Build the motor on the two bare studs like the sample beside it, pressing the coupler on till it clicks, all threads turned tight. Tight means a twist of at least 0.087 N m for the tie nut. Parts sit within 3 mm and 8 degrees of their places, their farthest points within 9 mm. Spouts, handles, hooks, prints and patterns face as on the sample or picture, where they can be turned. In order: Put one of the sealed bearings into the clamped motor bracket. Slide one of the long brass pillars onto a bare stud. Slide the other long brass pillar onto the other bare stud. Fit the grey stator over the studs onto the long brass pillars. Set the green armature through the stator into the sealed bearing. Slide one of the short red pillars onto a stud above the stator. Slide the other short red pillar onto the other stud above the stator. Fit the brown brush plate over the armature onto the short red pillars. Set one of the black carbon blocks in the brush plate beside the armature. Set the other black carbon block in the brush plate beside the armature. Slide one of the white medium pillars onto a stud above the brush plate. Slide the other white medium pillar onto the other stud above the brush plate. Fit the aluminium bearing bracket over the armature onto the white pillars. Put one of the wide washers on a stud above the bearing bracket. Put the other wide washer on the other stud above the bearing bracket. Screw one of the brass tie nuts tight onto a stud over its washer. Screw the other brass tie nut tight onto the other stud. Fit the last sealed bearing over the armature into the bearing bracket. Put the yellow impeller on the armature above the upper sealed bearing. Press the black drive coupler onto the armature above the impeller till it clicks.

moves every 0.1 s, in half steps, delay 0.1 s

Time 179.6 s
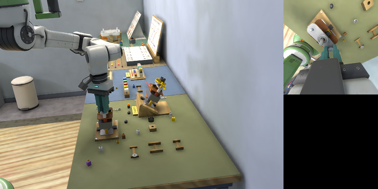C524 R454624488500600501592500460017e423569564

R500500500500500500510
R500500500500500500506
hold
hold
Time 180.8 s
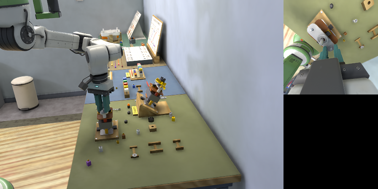C524 R454624488500600501592500460023e423569564

R508464490500506500500e525474496
R516464480500514500507
R526484469500524500500
R535510457500534500500
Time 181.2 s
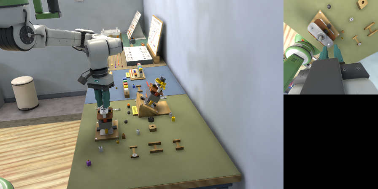C524 R455617486500600501590500456023e428564563

R538524450500538500500
R540530451500538500500
R540532451500538500500
R540534451500538500500
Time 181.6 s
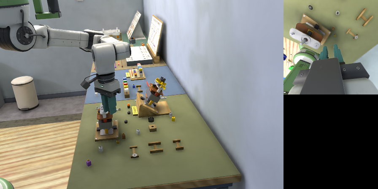C524 R463621476500600501575500434023e440565555

R540536451498538499500e545506455
R540538451498538499500e543504454
R537538452500538500500
R538540450500538500500
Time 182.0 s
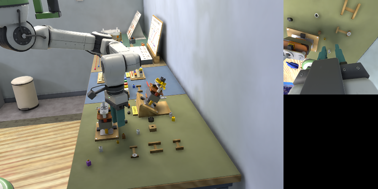C524 R472629466500600500553500415030e450567545

R540542451498538499500
R539544453498536499500
R536546456501534498500
R532548461501530498500
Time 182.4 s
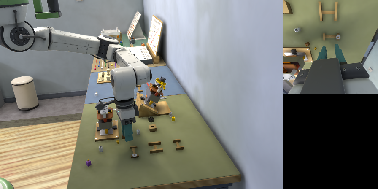C524 R481640454500600500524500403030e459571531

R520542473498520499500e514512469
R508532490
R503516499500502500500
hold
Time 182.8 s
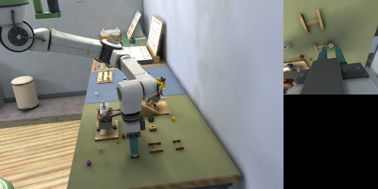C524 R485648449500600500512500401030e461573527

hold
hold
R500508500
R498516499
R498520499
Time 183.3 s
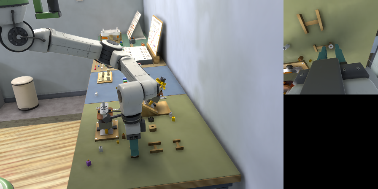C524 R485649449500600500512500401030e460574526

R500518500
R500512500
hold
hold
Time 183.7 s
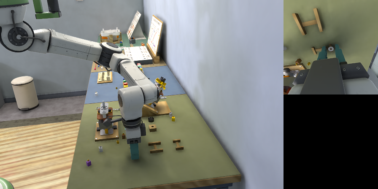C524 R485653449500600500512500401030e460576526

R500498500501500498470
hold
hold
hold
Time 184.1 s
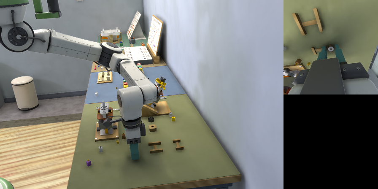C524 R485653449500600500512500401030e460576526

hold
hold
hold
hold
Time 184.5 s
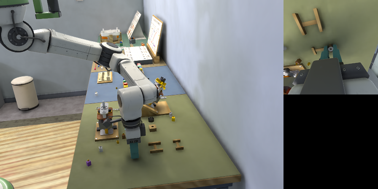C524 R485653449501600500512500401017e460576526

R500498500
R500486500
R497470501
R491448512500494500500e501472520
R485432524499486502500e496462535
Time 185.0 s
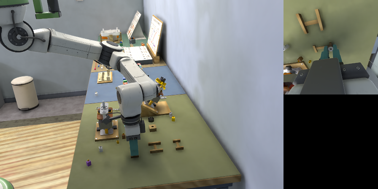C524 R484648450501600500512500401017e460574526

R474428546499476502500
R463434565500468500500
R458440574500464500500
R456444573500462500500
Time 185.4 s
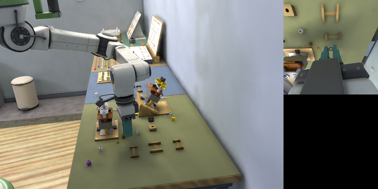C524 R478634461501600500531500405017e456568538

R456448573501462503500e445474569
R458450574501462503500
R458452574500462500500
R458456574500462500500
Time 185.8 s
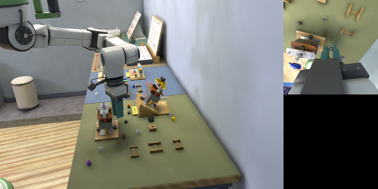C524 R469622477500600500557500418017e443563553

R457460576500462500500e418478559
R458466574499462502500e417476552
R458474574500462500500
R458484574502462501500
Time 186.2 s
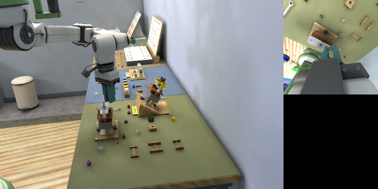C524 R460614493501600499578499437017e426558566

R459496570502464501500
R465508560499468502500
R477518538499480502500
R489522517500492500500
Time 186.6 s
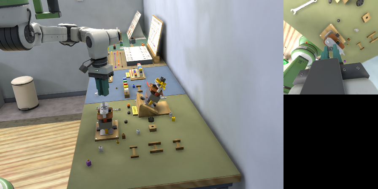C524 R452614507500600500591500459017e405558573

R498516506
hold
R500500500
hold
R500500500
R500508500502498501500
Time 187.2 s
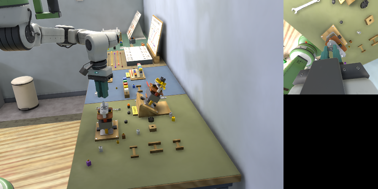C524 R451617508500600500592500460017e401560574

R500518500
R500522500
R500522500499500502500e501506498
R500520500
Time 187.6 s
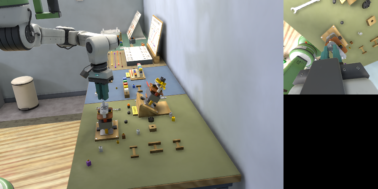C524 R451620508500600501592500461017e401562573

R500518500
R498516499
R500514500
hold
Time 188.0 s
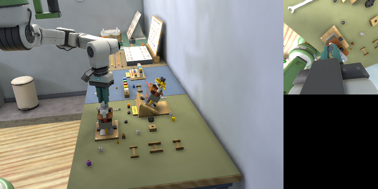C524 R451625508499600500592501461017e401564573

hold
hold
R500500500500500500510
R500500500500500500506
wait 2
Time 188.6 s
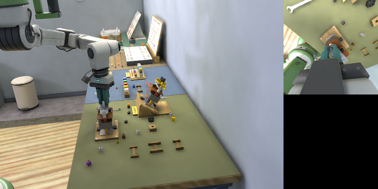C524 R451626508499600500592501461017e401564573

hold
hold
R501492498
R501480498
R498462499
